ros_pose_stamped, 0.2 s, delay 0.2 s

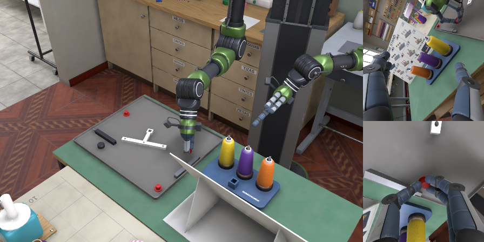R 490 -268 865, -8 -2 -100, -97 -24 9, 6, tips 0 -11 144, 12 12 146, -12 12 146. L 376 -33 998, 87 -41 -28, -42 -30 -86, 126, tips 0 75 145, 12 -74 147, -12 -74 147. Base. Camera 1405 45 1787, -73 -27 -63, -35 94 0
right_pose: {position: {x: 0.4899, y: -0.2681, z: 0.8650}, orientation: {x: 0.785, y: -0.617, z: -0.028, w: 0.033}}
right_gripper: {position: 0.0059}
right_thumb: {thumb_x: 0.0000, thumb_y: -0.0113, thumb_z: 0.1437}
right_index: {index_x: 0.0115, index_y: 0.0117, index_z: 0.1459}
right_middle: {middle_x: -0.0115, middle_y: 0.0119, middle_z: 0.1458}
left_pose: {position: {x: 0.3760, y: -0.0329, z: 0.9983}, orientation: {x: -0.574, y: 0.559, z: -0.565, w: 0.197}}
left_gripper: {position: 0.1261}
left_thumb: {thumb_x: 0.0000, thumb_y: 0.0752, thumb_z: 0.1454}
left_index: {index_x: 0.0115, index_y: -0.0740, index_z: 0.1465}
left_middle: {middle_x: -0.0115, middle_y: -0.0740, middle_z: 0.1466}
base: {forward: 0.0000, left: 0.0000, turn_left: 0.000}

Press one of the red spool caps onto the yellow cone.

right_pose: {position: {x: 0.4904, y: -0.2496, z: 0.9395}, orientation: {x: 0.801, y: -0.597, z: -0.026, w: 0.033}}
right_gripper: {position: 0.0000}
right_thumb: {thumb_x: 0.0000, thumb_y: -0.0012, thumb_z: 0.1394}
right_index: {index_x: 0.0115, index_y: 0.0030, index_z: 0.1426}
right_middle: {middle_x: -0.0115, middle_y: 0.0036, middle_z: 0.1426}
left_pose: {position: {x: 0.3759, y: -0.0331, z: 0.9984}, orientation: {x: -0.574, y: 0.559, z: -0.565, w: 0.197}}
left_index: {index_x: 0.0115, index_y: -0.0741, index_z: 0.1465}
left_middle: {middle_x: -0.0115, middle_y: -0.0741, middle_z: 0.1465}
